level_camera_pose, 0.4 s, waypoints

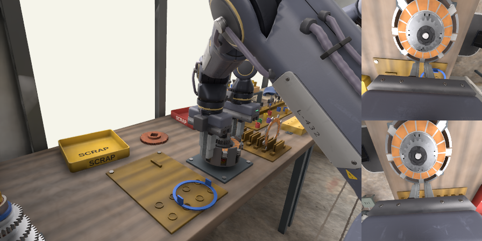R 183 312 658, 0 100 0, -70 0 72, 11. L 83 313 562, 0 100 0, 69 0 -72, 11. Base. Camera 377, 1 37 93, 100 -4 0
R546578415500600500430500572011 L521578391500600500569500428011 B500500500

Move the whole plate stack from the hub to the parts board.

R546577414500600500430500572000 L521577391500600500569500428000
